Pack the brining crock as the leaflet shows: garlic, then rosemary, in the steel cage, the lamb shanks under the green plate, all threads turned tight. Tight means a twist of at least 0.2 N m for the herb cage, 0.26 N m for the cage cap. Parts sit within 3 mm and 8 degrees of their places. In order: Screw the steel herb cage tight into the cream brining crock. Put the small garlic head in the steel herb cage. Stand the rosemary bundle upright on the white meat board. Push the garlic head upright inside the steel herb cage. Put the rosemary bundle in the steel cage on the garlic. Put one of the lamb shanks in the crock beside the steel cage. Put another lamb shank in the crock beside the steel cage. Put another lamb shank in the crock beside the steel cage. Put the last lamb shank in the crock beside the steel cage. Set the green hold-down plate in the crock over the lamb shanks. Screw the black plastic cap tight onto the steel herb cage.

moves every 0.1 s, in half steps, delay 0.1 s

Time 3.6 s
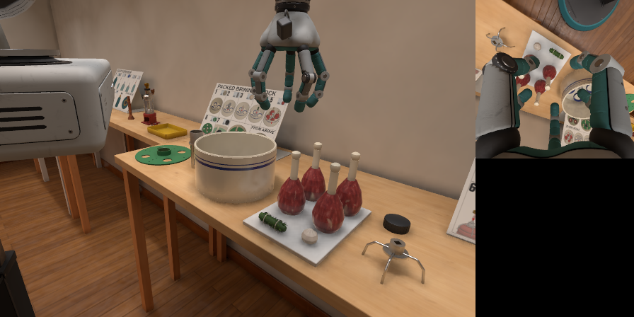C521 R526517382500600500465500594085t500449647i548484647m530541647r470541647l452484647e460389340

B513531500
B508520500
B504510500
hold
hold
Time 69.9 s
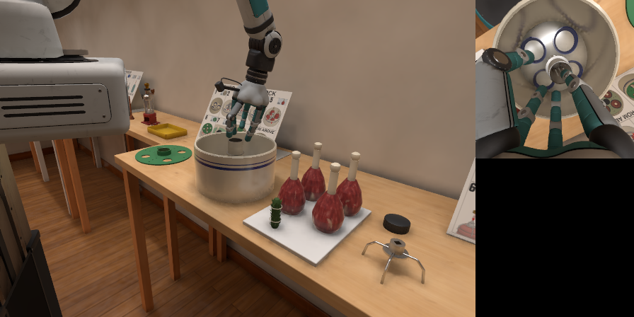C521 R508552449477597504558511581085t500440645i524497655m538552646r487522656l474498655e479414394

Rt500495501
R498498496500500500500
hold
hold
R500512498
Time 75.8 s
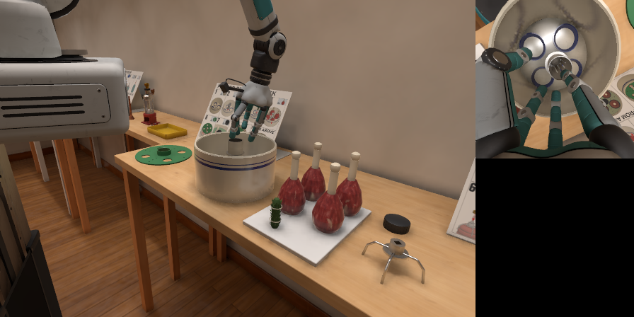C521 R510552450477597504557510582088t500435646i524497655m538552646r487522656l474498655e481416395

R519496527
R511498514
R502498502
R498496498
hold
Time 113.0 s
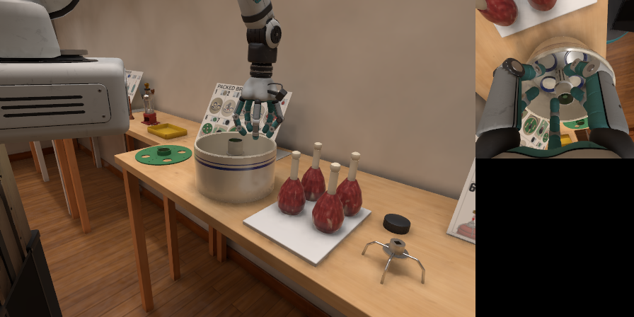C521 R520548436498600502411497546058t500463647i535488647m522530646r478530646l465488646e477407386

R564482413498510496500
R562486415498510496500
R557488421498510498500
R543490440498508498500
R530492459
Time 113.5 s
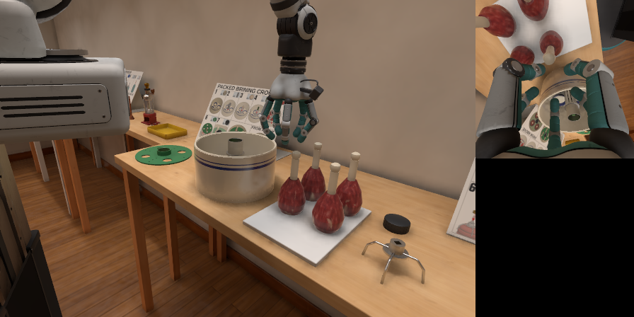C521 R536544414499600501416499554059t500463647i535488647m522530646r478530646l465488646e482404374

R513494479
hold
hold
R498500496500502500500
hold
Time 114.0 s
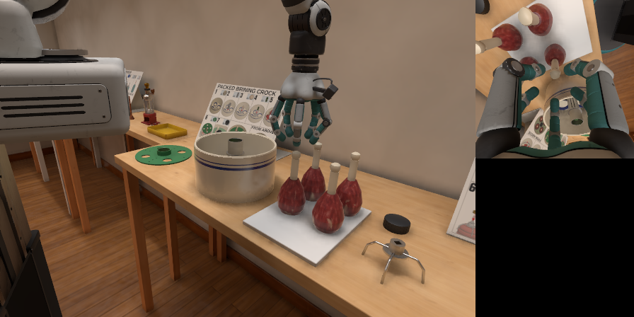C521 R541543409500600500417500556059t500463647i535488647m522530646r478530646l465488646e483404372

R500500496t500502500i498501500m499500500r501499500l501501500
R500512498t500505500i495502500m497497500r503496500l504502500
R498528498t500508500i492503500m495494500r505494500l508503500
R498544498t500510500i490503500m494492500r506492500l510503500
R500552496t500511500i489504500m494491500r507491500l511503500
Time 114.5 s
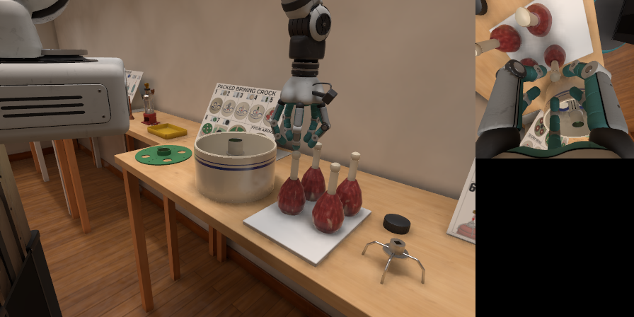C521 R541546409500600500418500557051t500468647i531490647m520527646r480527646l468490646e485405373

R500546496t500511500i488504500m494491500r507491500l511504500
R498532496t500511500i488504499m493491500r507490500l512504500
R498522498t500505500i494502499m494491500r506492500l505502500
R498516498t500505500i495501500m497496500r503495500l505502500
R500510498t500501499i499500499m500499499r501499499l502501499
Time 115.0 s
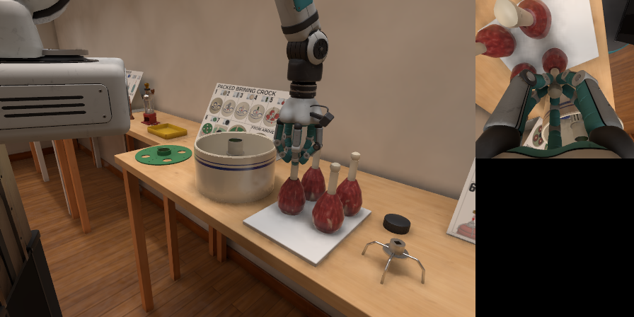C521 R541557408500600500417500557020t500483647i516495647m511515647r490514647l483495647e491411376

Rt500506497i492503496m496495496r504494496l509503496
Rt500510494i485505491m491489492r509488491l515504491
Rt500513492i481506488m489485489r511484488l518506488
Rt500512493
hold
R498494496r511486489l516505490
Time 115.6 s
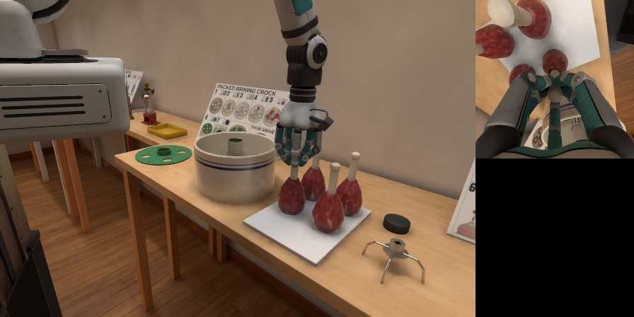C521 R541559408500600500417500556014t500486645i513496646m509512645r491512645l487496645e491412377

R498476498500498500500m490487490
R498454498500496500500i483506489
R494424498500488500500
R486400501500482500500
R474390505500478500500
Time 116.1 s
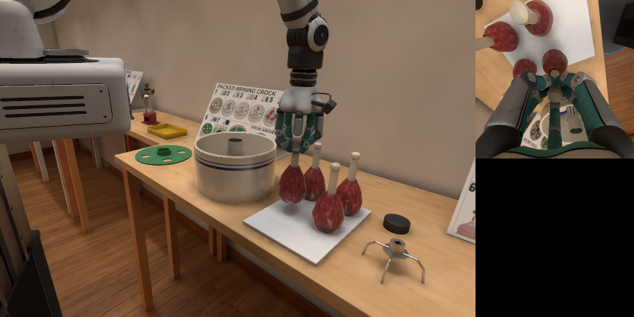C521 R540550409500600500415500553014t500486645i513496646m509512645r491512645l487496645e487407374

R462392510500478500500
R445404516500476502500
R433414523500476502500
R419432534500478500500
R412448542500478500500
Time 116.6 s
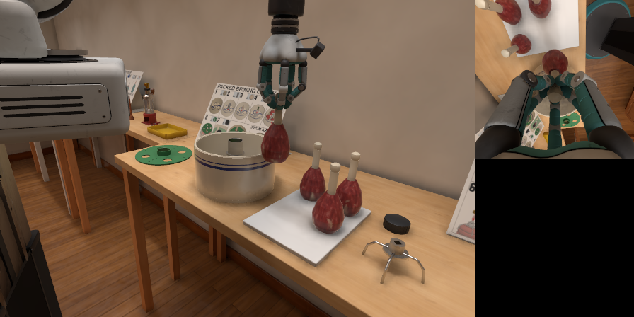C521 R529524413500600500406500534014t500486645i513496646m509512645r491512645l487496645e468393366

R408466552500476502500
R411480560500476502500
R415490568500478502500
R419496574500478502500
R423502581500476502500
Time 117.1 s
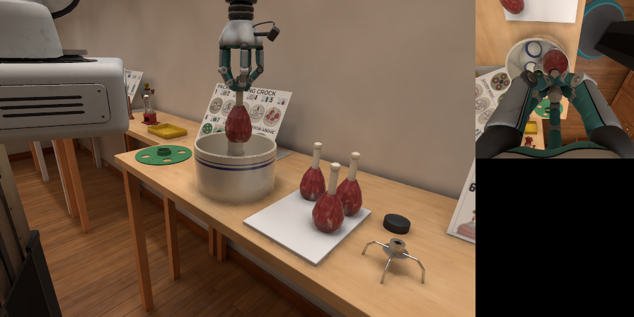C521 R503516430501600500401501511014t500486645i513496646m509512645r491512645l487496645e455390365

R430506585502476502500i482507488r511487490
R440510587502478502500
R450514582502480502500
R467520560502484500500
R481522535502490500500
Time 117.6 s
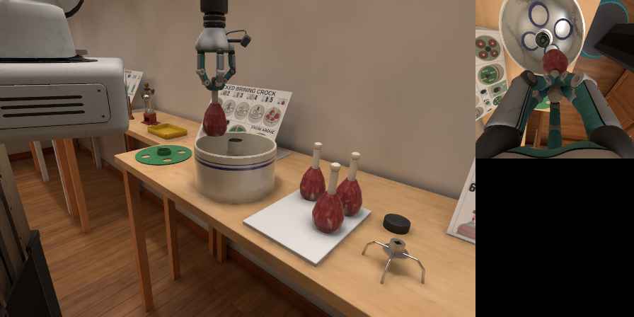C521 R487519453500600499400500491014t500486645i513496646m509512645r492512645l487496645e454394378

R493514512
hold
hold
hold
R498514498
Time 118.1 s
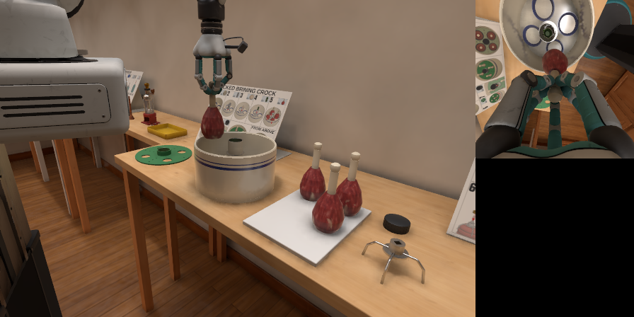C521 R485522456500600500401500488014t500486645i513496646m509512645r492512645l487496645e454396382

R498536500
R498562500
R498582498m489488491r512487490
R498594496
R498596496
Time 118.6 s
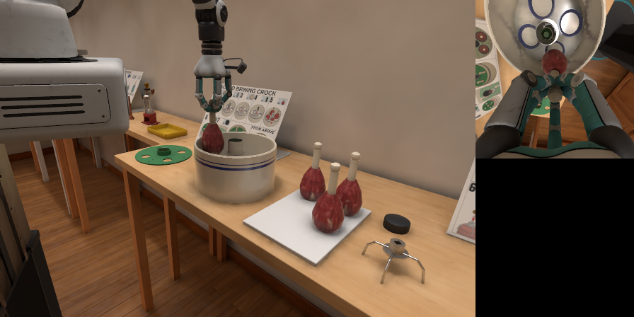C521 R485535456500600500401500488014t500486645i513496646m509512645r492512645l487496645e457401389

R500584496
R500568496
R498546498
R498526496
R498510496
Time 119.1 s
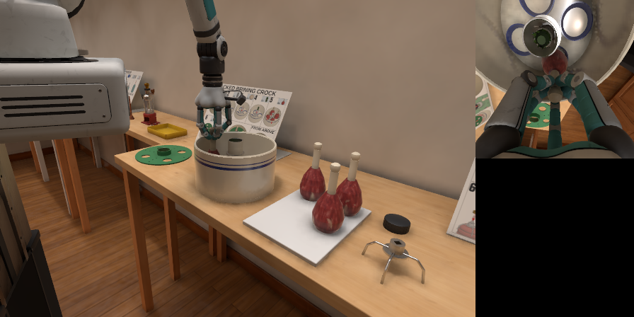C521 R485557456500600500401500488014t500486645i513496645m509512645r492513646l487496645e462411401

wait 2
Rt500508495i486505491m492490493r509490492l512504493
Rt500503499i495502498m497497498r503496498l504502498
Rt500499500i501500500m500501500r500501500l499500500
hold
Rt500499499m500500499r500501499
Ri500500499m500500499l500500499
Rt500497500i502499500m502502500r499502500l498499500
Rt500493501i508497500m505506501r496506501l492497500
Rt500490501i512496500m507509501r493508500l489496500
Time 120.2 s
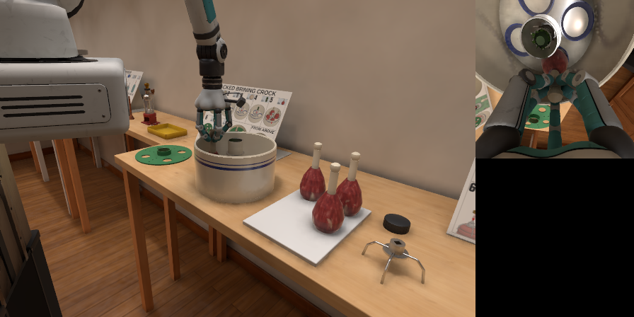C521 R485558456500600500401500488018t500484645i516496646m510514645r490515646l484496646e462412402

Rt500491501i509497501m505507501
Rr497504501l495498501
Rr499502501
hold
hold
R500482498t500497500i503498500m502503500r498502500l497499500
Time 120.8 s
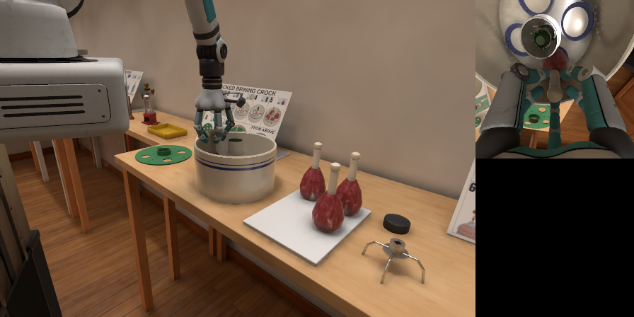C521 R485558456500600500401500488040t500472647i526492647m516523646r484523647l473492647e462412402

R500462496t500493500i507497500m504505500r496505500l494498500
R504442494t500491500i509497500m505507500r494507500l491497500
R514436491500504500500
R541444482500508500500
R569458471500512500500
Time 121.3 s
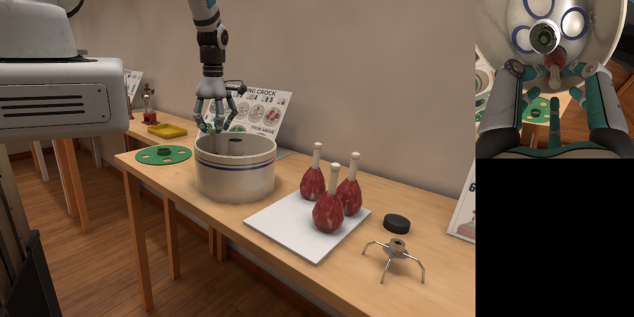C521 R486550456500600500401500488054t500465647i533489647m520528647r480528647l467490647e461406396

R587472464500516500500r500501500
R592480462500516500500
R594486462500516500500
R594490460500516500500
R596492458500516498500
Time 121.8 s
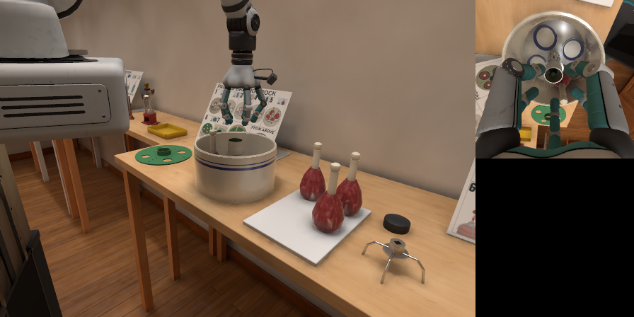C521 R509541447499600501400499502059t500463647i536489647m522530647r478530647l464489647e469404388

R596494458498516498500
R594494460498516498500
R594496462500516498500
R594498460500516500500
R594500460500516500500
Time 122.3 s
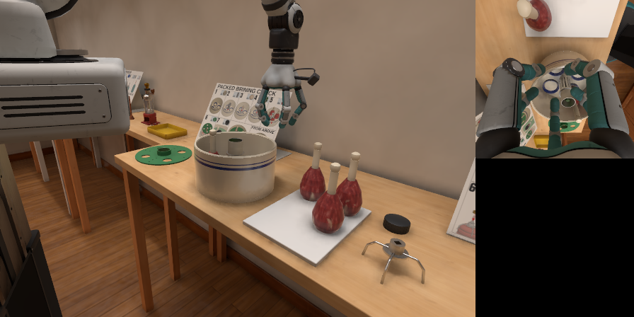C521 R535540437500600500401500517059t500463647i536489647m522530647r478530647l464489647e481408384

R590502462500516498500
R581506464500514498500
R559510473500510498500
R537512484500506498500
R516508491
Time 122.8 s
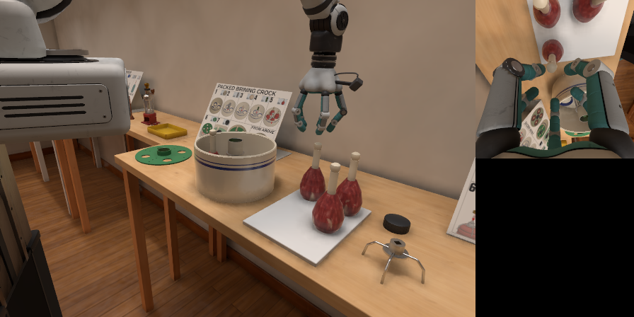C521 R557542428500600500405500530059t500463647i536489647m522530647r478530647l464489647e492415381

hold
hold
hold
R498512498t500502500i498501500m499499500r501498500l502500500
R498528496500502500500t500505500i495502500m497496500r503495500l505502500
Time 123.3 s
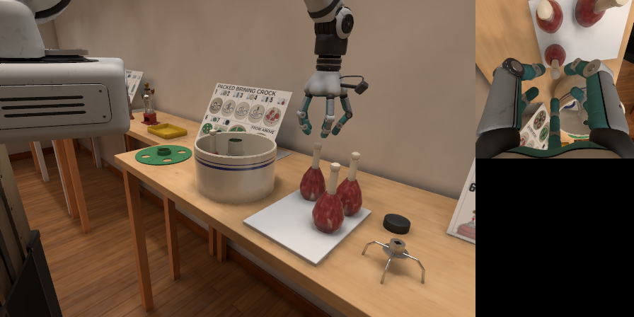C521 R559543427500600500405500531059t500463647i536489647m522530647r478530647l464489647e493417381

R498544496t500509500i491503500m495493500r505493500l508503500
R500552498t500510500i489503500m494491500r506491500l510503500
R498546498t500511500i489503500m493490500r507491500l511503500
R498532498t500511500i489503500m493490500r507490500l512504500
R498522496t500511500i489504500m493490500r507490500l512504500
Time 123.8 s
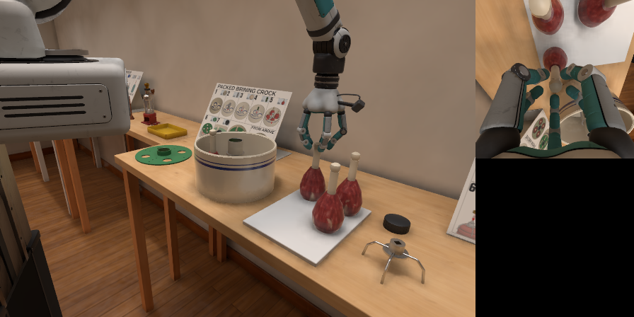C521 R559554427500600500405500532037t500474647i525492647m516521647r484521647l474492647e497423384

R498518496t500503499i495502498m497497498r503496498l504501498
Rt500507496i488504494m493491494r507491494l511503494
Rt500501500i499500500m498498500r502497500l503501500
Rt500503499i495502498m497496499r503496499l504502499
Rt500507497i489503494m494492495r506492495l509503495
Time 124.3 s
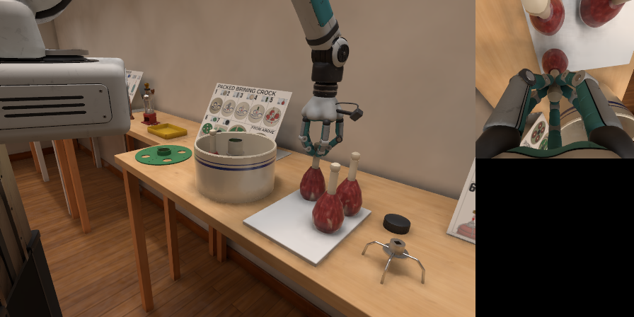C521 R559558427500600500405500532016t500484646i515495646m509513645r491512646l485495645e498425385

Rt500511494i484505490m491488491r509488491l514505491
Rt500509495i487504492m493490492r507490492l511504493
R500496498
R498480498m494491494r507491493
R498458498
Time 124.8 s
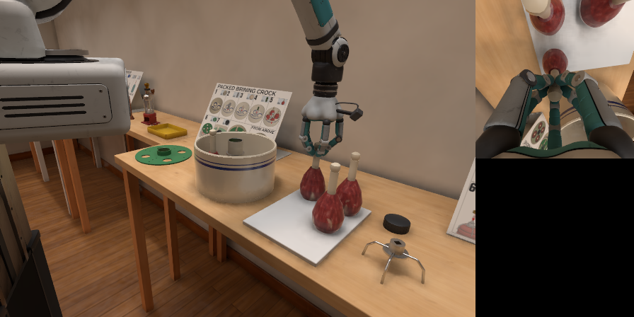C521 R559558427500600500405500532014t500485646i514495646m508512645r491511645l486495645e498425385

R496428498t500509495i486504492m492489493r508489492l512504493
R492406502t500511494i484505490m491488491r509488491l514504491
R484394509500498500500t500512493i482506489m490486489r510486489l516505490
R477394515m490486490
R467402525500498502500m491486490
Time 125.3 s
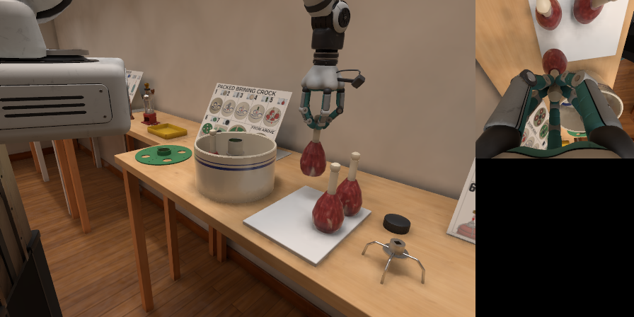C521 R557537429501600500405501531013t500485645i514496645m508512645r491511645l487495645e491415381

R455410534i483505489
R442426545500498500500
R430440551500498500500
R422458557
R421474561500498502500
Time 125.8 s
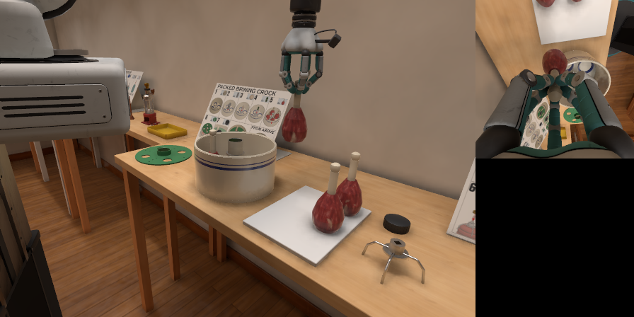C521 R543517441501600500405501530013t500485645i514496645m508511645r491511645l487495645e479404380

R419488566
R419494566
R417498564500498500500
R417504562
R421510560
